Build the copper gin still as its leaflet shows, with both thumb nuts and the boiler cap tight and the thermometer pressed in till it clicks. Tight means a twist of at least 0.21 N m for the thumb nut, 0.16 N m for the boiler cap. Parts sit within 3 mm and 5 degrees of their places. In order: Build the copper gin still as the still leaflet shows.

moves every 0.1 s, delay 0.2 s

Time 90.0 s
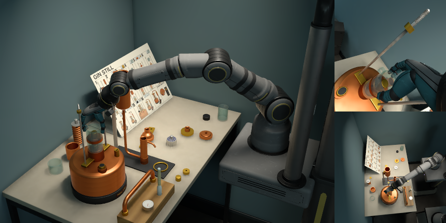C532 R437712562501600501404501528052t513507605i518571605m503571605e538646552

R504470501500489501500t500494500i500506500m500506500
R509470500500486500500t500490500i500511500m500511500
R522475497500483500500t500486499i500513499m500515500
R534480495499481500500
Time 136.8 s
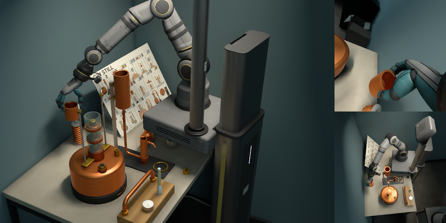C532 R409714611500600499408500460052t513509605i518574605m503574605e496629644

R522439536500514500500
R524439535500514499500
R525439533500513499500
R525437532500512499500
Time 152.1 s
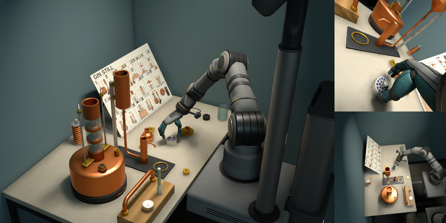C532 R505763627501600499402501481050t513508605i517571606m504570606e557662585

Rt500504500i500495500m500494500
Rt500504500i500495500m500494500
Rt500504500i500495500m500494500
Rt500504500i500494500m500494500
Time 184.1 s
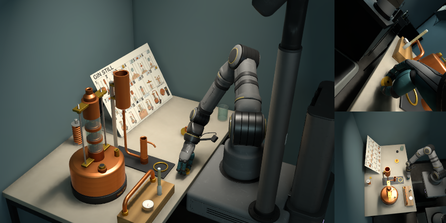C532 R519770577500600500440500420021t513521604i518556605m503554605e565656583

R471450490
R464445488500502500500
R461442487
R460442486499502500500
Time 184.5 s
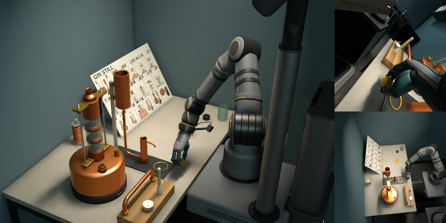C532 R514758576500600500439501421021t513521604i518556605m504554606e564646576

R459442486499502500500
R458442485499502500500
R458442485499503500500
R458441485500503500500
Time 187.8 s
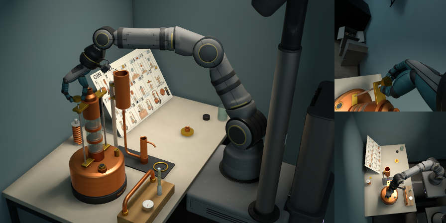C532 R429672548501600499402500481021t513521604i518556605m504554606e531631545

hold
hold
hold
Rt500511497
hold
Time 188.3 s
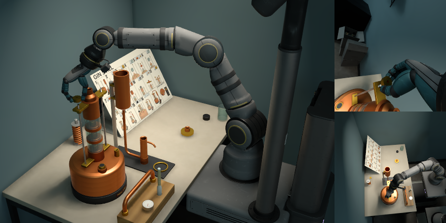C532 R429672548501600499402500481021t514521605i519556605m503554605e531631545

hold
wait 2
R501501502
R501503503
R501505502
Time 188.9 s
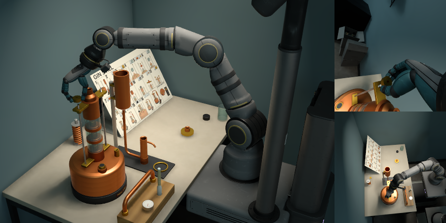C532 R429672548501600499402500481021t514521604i519556605m503554605e531631545

R501506502
R501507501
R501507501
R500505500
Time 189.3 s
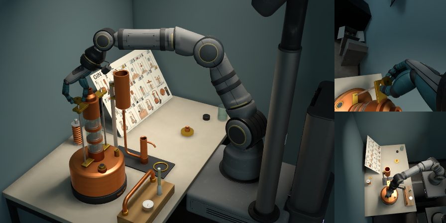C532 R429674548501600499402500481021t514521604i519556605m503554605e531631546

hold
R500501501
hold
hold
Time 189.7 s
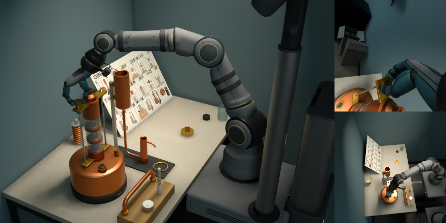C532 R429675548501600499402500481021t514521604i519556605m503554605e531631546

hold
R500501500
R500503500
R500505500
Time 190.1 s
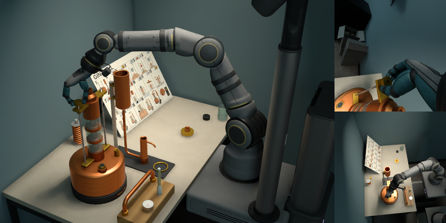C532 R429676549501600499402500481021t514521604i519556605m503554605e531631546

R501506501500503500500
R501505501500519500500
R501503501500538500500
R500501501501552500500
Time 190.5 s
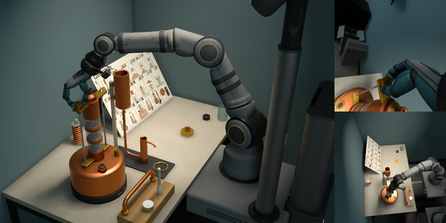C532 R429678548501600499402501483021t514521604i519556605m503554605e531631546

R500500501500555500500
R500499501501542501500
hold
hold
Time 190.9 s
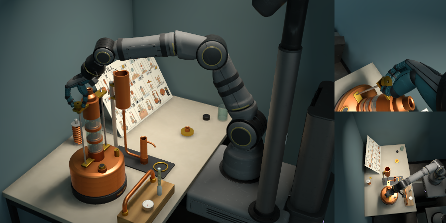C532 R429678548501600499407501536021t513521604i519556605m503554605e532628537

hold
hold
hold
R499500502t501506499i500497499m500497499
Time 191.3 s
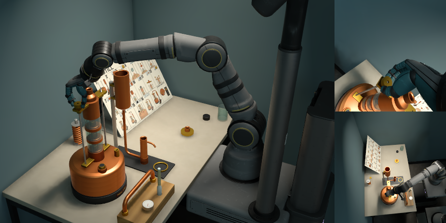C532 R429678548500600500412500548021t513521604i519556605m503554605e532628534

R498500503t500501500i500499500m500499500
R496500503t500499500i500501500m500501500
R495500504t500499500i500502500m500502500
R495501504t500499500i500503500m500503500
R493501503t500500499i500504500m500504500
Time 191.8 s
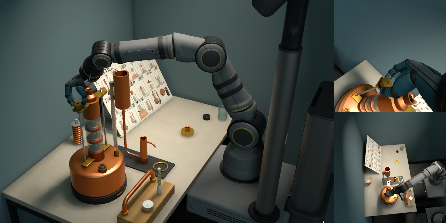C532 R428678549500600500412500548025t513518605i519556605m503554605e531628534

R486501496t500496499i500509500m500511500
R477501490t500496499i499508500
R473501497499500500500
R476501509t502502500
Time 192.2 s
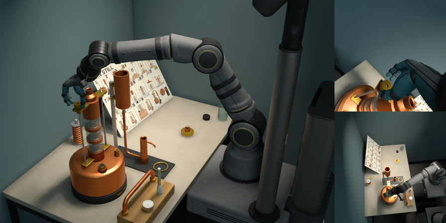C532 R426678549500600500412500548041t511509604i519563605m503562605e529629534

R491500525t501503500
R507500532t500504500
R520499528
R528500518t490502501
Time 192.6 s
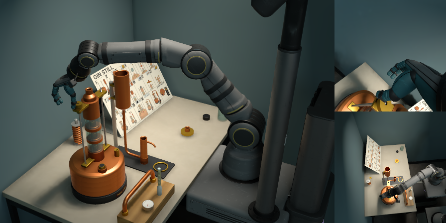C532 R419678551501600499412501548046t519508604i518566605m503567605e522635536

R525501498t487494502
R515502476t489488502
R495500468t495493500
R481500473t499494500
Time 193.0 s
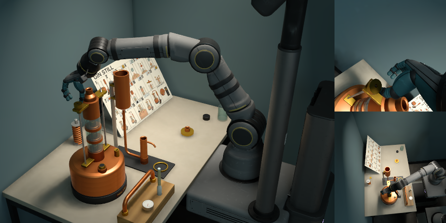C532 R426678556500600499413501549037t514517604i518566605m503567605e528631537

R475500489t505497500
R477500506t508503501
R490500524t507508500
R505500533t504511500
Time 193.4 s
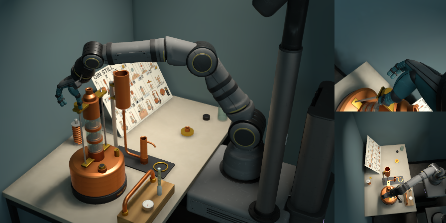C532 R422678547501600499412501548051t506502604i518566605m503567605e525632535

R519500530t499512500
R527500519t492511500
R523500502t485508501
R515501488t477503501
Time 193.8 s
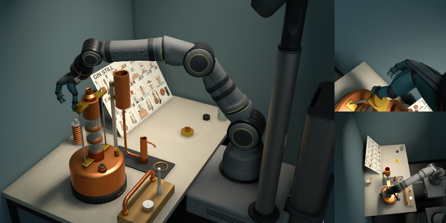C532 R421678553500600498412501548046t530508603i518566605m503567605e524633537

R499501481t473500501
R484502481t475500500
R476501494t482501499
R478501510t487503498
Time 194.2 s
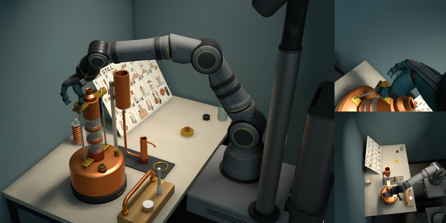C532 R425678549500600499413501549041t517512604i518566605m503567605e528630535

R490501526
R505501536t493507499
R519501533t490509499
R528502524t484509499e526484506
